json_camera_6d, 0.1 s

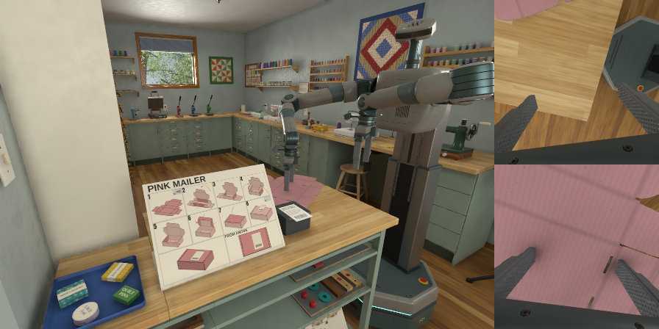R 232 108 1391, 1 95 31, 34 -29 90, 127. L 496 -8 1090, 1 95 30, 65 -24 73, 128. Base. Camera 544, -1 -95 -30
{"right": {"position": [0.232, 0.108, 1.391], "rotation": [-0.941, -0.098, 0.323, 0.338, -0.290, 0.896], "gripper": 0.127}, "left": {"position": [0.496, -0.008, 1.090], "rotation": [-0.763, -0.189, 0.618, 0.646, -0.236, 0.726], "gripper": 0.128}, "base": [0.000, 0.000, 0.000]}

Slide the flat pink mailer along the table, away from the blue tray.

{"right": {"position": [0.258, 0.111, 1.397], "rotation": [-0.986, -0.045, 0.163, 0.169, -0.302, 0.938], "gripper": 0.128}, "left": {"position": [0.496, -0.008, 1.090], "rotation": [-0.763, -0.189, 0.618, 0.646, -0.236, 0.726], "gripper": 0.128}, "base": [0.000, 0.000, 0.000]}
